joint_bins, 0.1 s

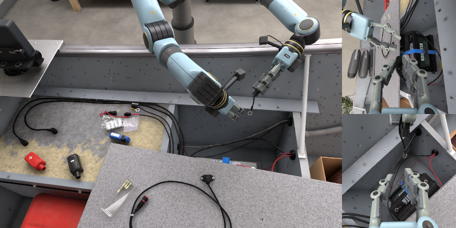R joints 59 15 47 40 -105 84, 642 -277 112, 6 50 -86, 99 4 9, 26. L joints 66 -19 23 -127 70 -155, 649 -170 149, 7 -89 -46, -31 42 -85, 14. Torso joints 504. Camera 928 -654 792, -50 26 -83, 59 80 -11

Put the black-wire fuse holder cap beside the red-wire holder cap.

129 121 131 121 128 141 63 128 128 128 128 128 128 1 128
